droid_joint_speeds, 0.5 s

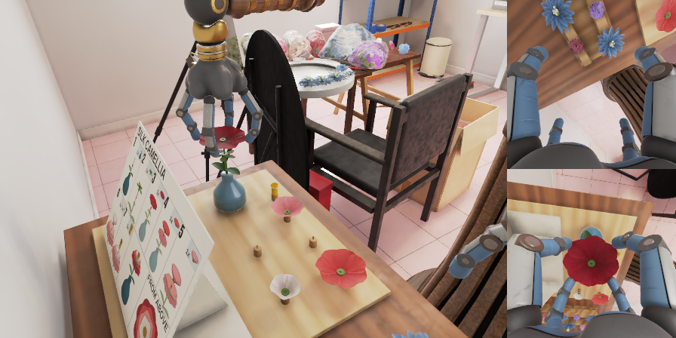R joints -86 -48 91 95 48 -93 -127, 516 -618 219, 0 0 -100, -59 81 0, 105, tips 0 -62 179, 63 0 179, 0 62 179, -64 0 179. L joints -79 44 86 103 -45 -102 73, 582 28 260, 0 0 -100, 0 -100 0, 195, tips 0 110 179, 110 0 179, 0 -110 179, -110 0 179. Torso joints 627. Camera 939 -42 601, -55 -62 -56, -72 69 -5

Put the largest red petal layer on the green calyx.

[0.00, 0.03, -0.04, -0.08, -0.03, 0.08, -0.03, 0.47, 0.000, 0.000, 0.000, 0.000, 0.000, 0.000, 0.000, 0.000, 0.000, 0.000, 0.000, 0.000, 0.00, 0.00, 0.00, 0.00, 0.00, 0.00, 0.00, 0.00, 0.000, 0.000, 0.000, 0.000, 0.000, 0.000, 0.000, 0.000, 0.000, 0.000, 0.000, 0.000, 0.000]
